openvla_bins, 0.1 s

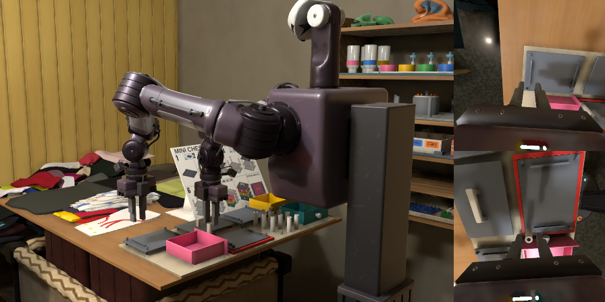R -51 222 1517, 0 99 17, 69 12 -71, 29. L -271 200 1443, 0 99 17, 72 -11 68, 22. Base. Camera 554, 0 -99 -17

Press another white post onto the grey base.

142 123 134 128 128 128 67 128 128 128 128 128 128 52 128 128 128
